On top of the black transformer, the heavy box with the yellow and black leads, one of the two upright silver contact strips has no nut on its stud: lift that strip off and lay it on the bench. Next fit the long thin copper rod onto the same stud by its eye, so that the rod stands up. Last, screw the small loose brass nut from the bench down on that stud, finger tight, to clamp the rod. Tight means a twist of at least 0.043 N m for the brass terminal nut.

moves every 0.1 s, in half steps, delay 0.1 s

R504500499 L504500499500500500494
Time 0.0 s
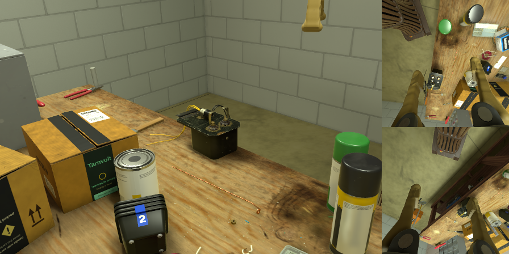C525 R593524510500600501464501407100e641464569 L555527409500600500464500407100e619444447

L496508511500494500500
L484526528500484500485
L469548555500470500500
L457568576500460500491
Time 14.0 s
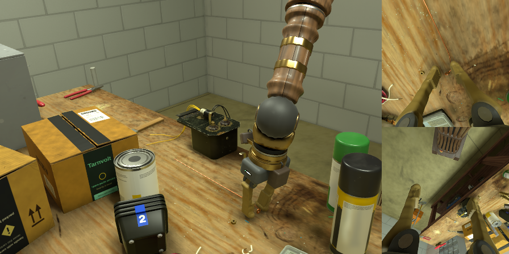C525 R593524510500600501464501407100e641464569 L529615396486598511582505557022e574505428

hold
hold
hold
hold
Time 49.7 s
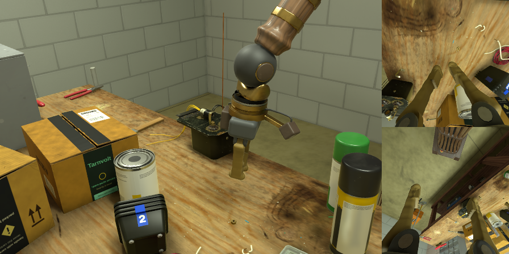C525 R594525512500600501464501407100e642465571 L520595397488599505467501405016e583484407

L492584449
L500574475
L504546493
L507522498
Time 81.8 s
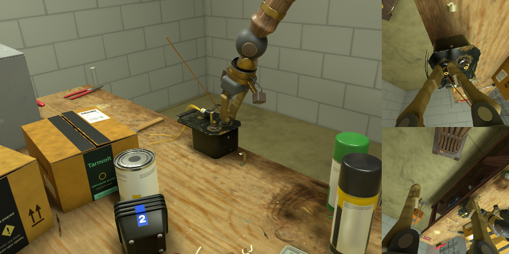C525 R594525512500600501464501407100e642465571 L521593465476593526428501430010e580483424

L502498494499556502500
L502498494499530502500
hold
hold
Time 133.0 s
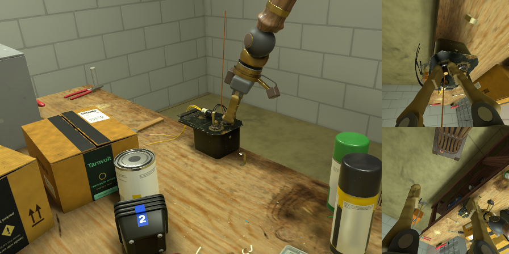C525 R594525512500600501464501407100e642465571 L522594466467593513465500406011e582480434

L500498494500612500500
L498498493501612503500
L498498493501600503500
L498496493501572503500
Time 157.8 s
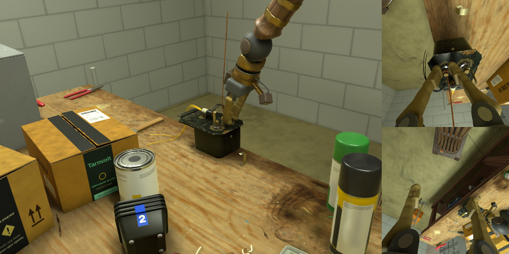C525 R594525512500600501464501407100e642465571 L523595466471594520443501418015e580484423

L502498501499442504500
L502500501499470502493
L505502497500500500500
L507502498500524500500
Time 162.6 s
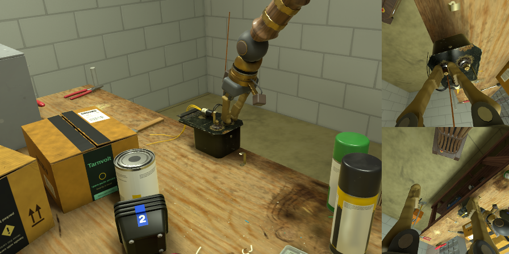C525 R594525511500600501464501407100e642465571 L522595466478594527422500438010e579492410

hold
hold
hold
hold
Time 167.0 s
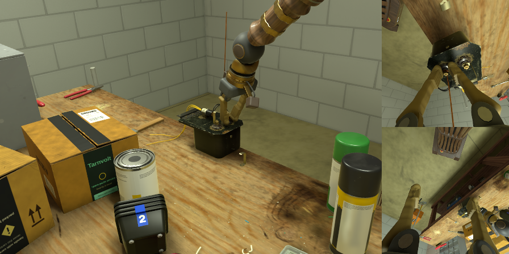C525 R594525512500600501464501407100e642465571 L522595466480593530418501442014e579495407

L507500504497388501500
L503498503499402502500
L502498501501426503500
L502498501501456503500
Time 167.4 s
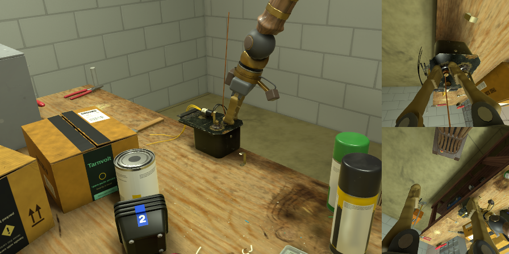C525 R594525512500600501464501407100e642465571 L523595466467594513463500407015e582480436

L504500501499484502494
L504500499498512499500
L506502500498540499500
L507502498500568500500
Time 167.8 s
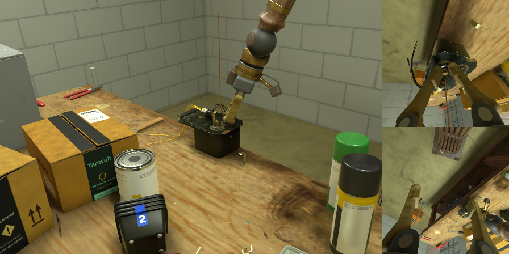C525 R594525512500600501464501407100e642465571 L522595466465593507480500402014e584479444

L507500498500590500500
L504500495500602500500
L502498494499600502500
L500498494501584503497
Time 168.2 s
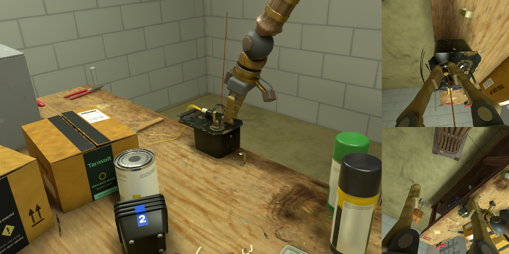C525 R594525512500600501464501407100e642465571 L522595466470594518447500415011e580485422

L500498494501562503500
L502498494501536503500
hold
hold
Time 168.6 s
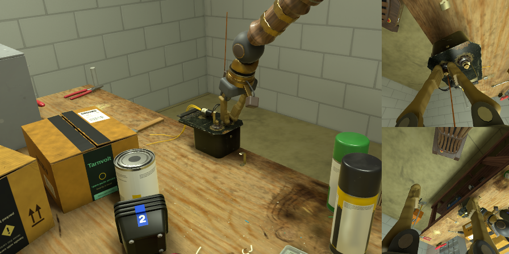C525 R594525512500600501464501407100e642465571 L522595466482593531414501448010e579496406

hold
hold
L502498494499500502505
hold
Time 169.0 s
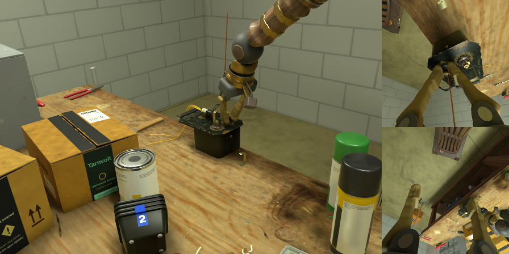C525 R594525512500600501464501407100e642465571 L522595466482593532413500450010e579497405

hold
hold
hold
hold
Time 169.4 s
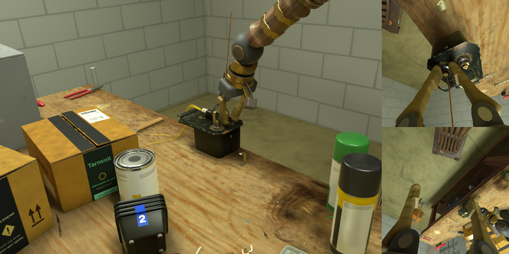C525 R594525512500600501464501407100e642465571 L522595466482593532413500450015e580497405

hold
hold
hold
hold
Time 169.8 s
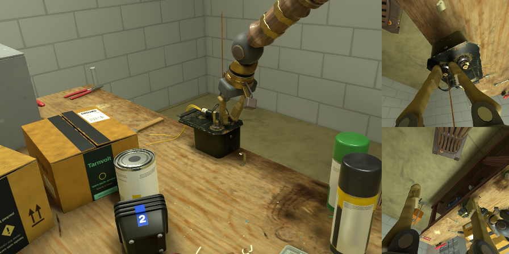C525 R594525512500600501464501407100e642465571 L522595466482593532413500450015e580497405

L504496499
L504496501
hold
hold
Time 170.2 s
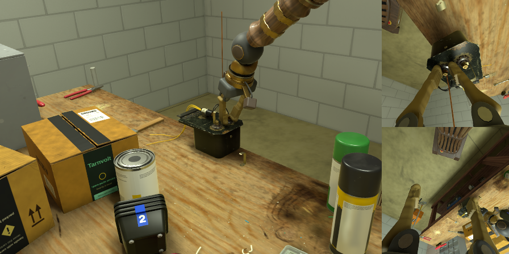C525 R594525512500600501464501407100e642465571 L522595466482593532413500450015e580497405

hold
L507498498498490499500e487522525
L508498501498482499500
L508496501
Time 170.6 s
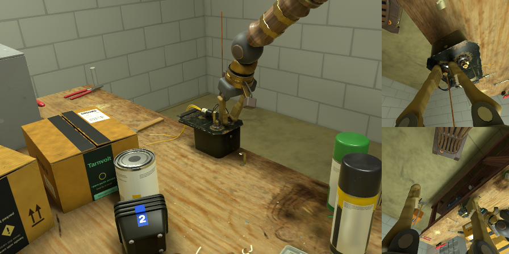C525 R594525512500600501464501407100e642465571 L522595466482593532413500450015e579497405

L508496501497490501500
hold
L505498497
hold
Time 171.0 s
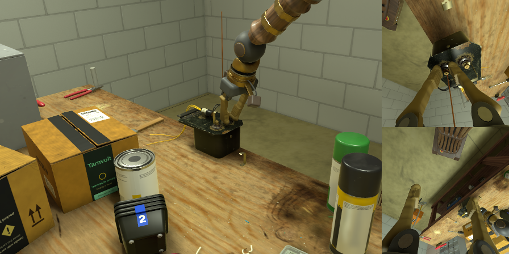C525 R594525512500600501464501407100e642465571 L522595466480594529418500443015e579495407

L504496499500500500494
hold
L505498497
hold
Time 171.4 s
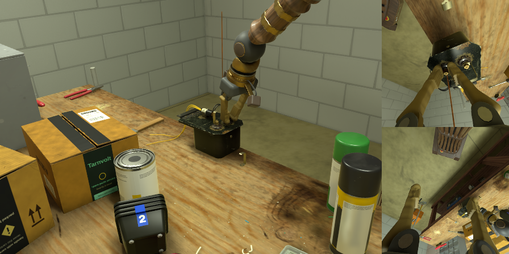C525 R594525512500600501464501407100e642465571 L522595466480594529418500443011e579495407

L505498497499500502497
hold
hold
hold
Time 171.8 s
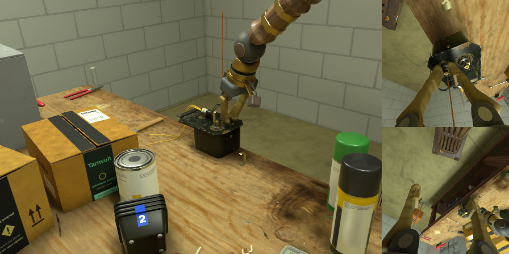C525 R594525512500600501464501407100e642465571 L522595466480593529418500443010e579495407

L505500497
hold
L505502497
hold
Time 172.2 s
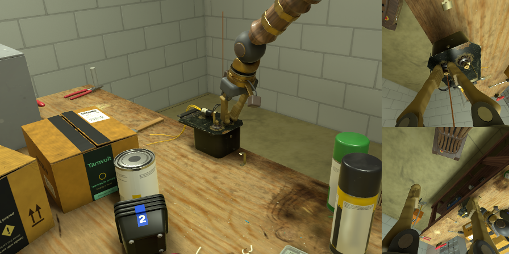C525 R594525512500600501464501407100e642465571 L522595466480593529418500443010e579495407

hold
hold
L505500497498500499505
L505498497
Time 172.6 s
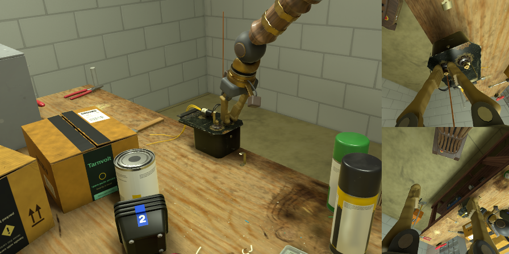C525 R594525512500600501464501407100e642465571 L522595466479593529418500443010e579495407

L505496497
L504492499499494502500
L506492502499472502500
L508496503499444502500
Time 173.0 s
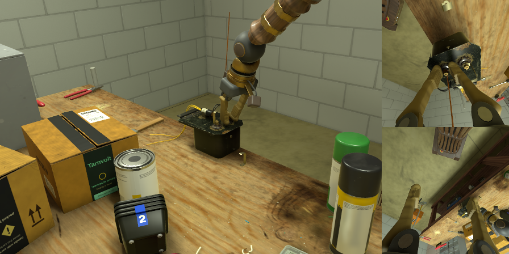C525 R594525512500600501464501407100e642465571 L522595466480594529418500443015e579495407

L509498505500416500500
L509498505499402502500
L508496503499410502500
L506496502499430502500
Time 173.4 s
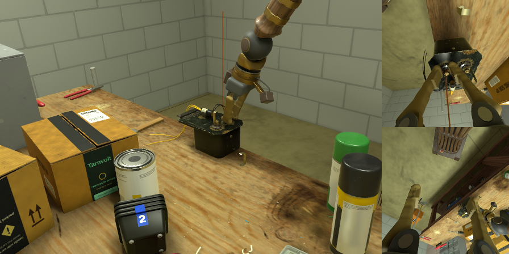C525 R594525512500600501464501407100e642465571 L522595466472594521439500420015e580484424

L506498502499458502500
hold
hold
L506500500500498500500
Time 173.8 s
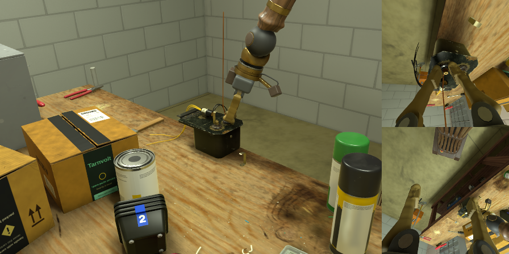C525 R594525512500600501464501407100e642465571 L522595467466593509474500403015e583479441

hold
hold
hold
hold
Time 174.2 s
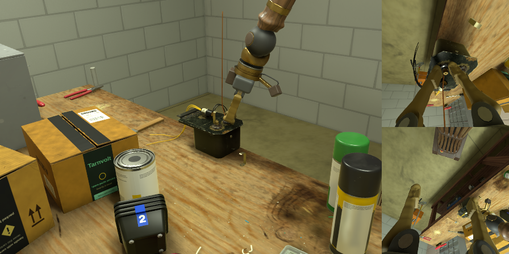C525 R594525512500600501464501407100e642465571 L522595466466594509475500403015e583479441

hold
hold
hold
hold
